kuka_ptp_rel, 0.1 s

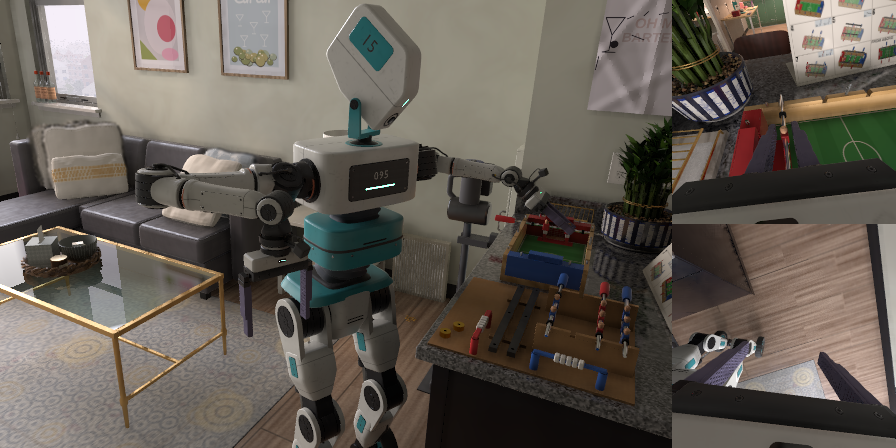R joints 51 99 -48 133 -83 89 -144, 287 -389 78, 0 0 -100, 0 -100 0, 128. L joints 105 137 -106 109 -105 34 3, 293 712 82, 72 37 -58, 46 -89 0, 28. Torso joints 384. Base. Camera 1158 -855 655, -77 54 -34, 57 82 2

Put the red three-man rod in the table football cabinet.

L: PTP_REL {A1 -0.18, A2 0.49, A3 3.21, A4 1.38, A5 1.43, A6 2.90, A7 -0.41}
